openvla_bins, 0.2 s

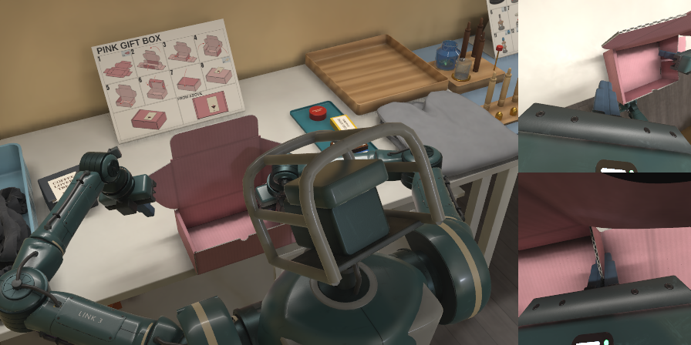R 37 101 1497, -11 53 84, 91 -28 29, 2. L -250 87 1310, 31 46 83, 95 -18 -25, 0. Base. Camera 1823, -4 -77 -63

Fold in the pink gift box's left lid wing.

128 128 128 128 128 128 0 119 120 135 131 117 100 0 128 128 128
